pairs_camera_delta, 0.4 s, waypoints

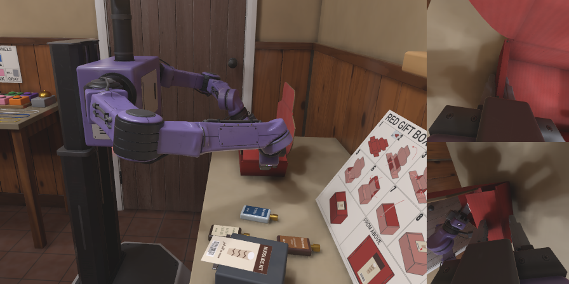R 157 51 1015, 5 32 95, -3 95 -31, 44. L 173 10 1268, 56 79 26, -4 34 -94, 13. Base. Camera 1245, 2 -94 -34

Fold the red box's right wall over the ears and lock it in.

R: position x=+5 y=-7 z=+30 rotation rx=-11.7 ry=+15.3 rz=-6.3 grip=-1 | L: position x=+2 y=+8 z=+3 rotation rx=-0.3 ry=+0.3 rz=-1.3 grip=-9 | base forward=+0 left=+0 turn_left=+0.0
